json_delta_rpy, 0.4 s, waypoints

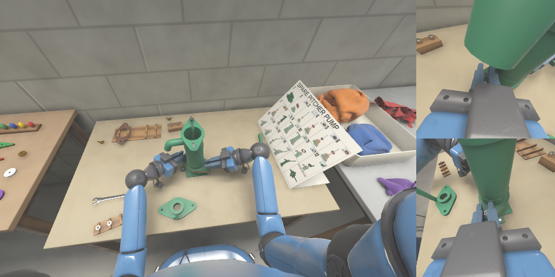R 478 -53 77, 13 87 -47, 99 -15 0, 13. L 538 58 77, 62 -70 -34, -75 -66 1, 12. Base. Camera 105 -9 716, 63 -7 -78, -11 -99 0

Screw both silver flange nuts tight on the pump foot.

{"right": {"position": {"x": 1.2, "y": 0.6, "z": -1.2}, "rotation": {"roll": -0.2, "pitch": 0.3, "yaw": -34.1}, "grip": 0.10}, "left": {"position": {"x": 1.8, "y": -0.1, "z": -1.2}, "rotation": {"roll": 0.3, "pitch": -0.2, "yaw": -34.4}, "grip": 0.10}, "base": {"forward": 0.5, "left": -0.6, "turn_left": 0.0}}
